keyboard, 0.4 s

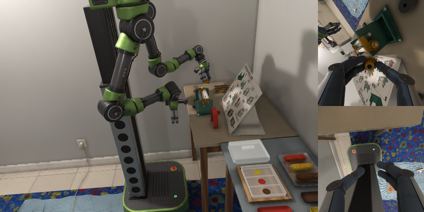R 1 784 1182, -1 100 -4, -1 -4 -100, 28, tips 0 -24 146, 12 22 147, -12 22 147. L 250 718 1532, -2 54 -84, 62 66 41, 23, tips 0 20 144, 12 -20 146, -12 -21 146. Base. Camera 1659, -6 50 86, 99 12 0

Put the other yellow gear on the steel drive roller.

L> a37 f48 k13 q7 j3 x14
